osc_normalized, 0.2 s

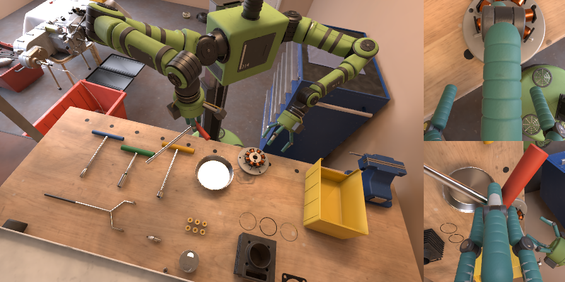R 272 -358 240, -5 15 -99, -91 39 11, 27. L 407 -67 75, 18 -68 -71, -77 -55 33, 102. Camera 629 -560 760, -43 35 -83, 53 85 8

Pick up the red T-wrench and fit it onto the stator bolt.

[0.059, 0.219, 0.005, 0.234, 0.035, 0.023, 1.00, 0.000, 0.000, 0.000, 0.000, 0.000, 0.000, -1.00]
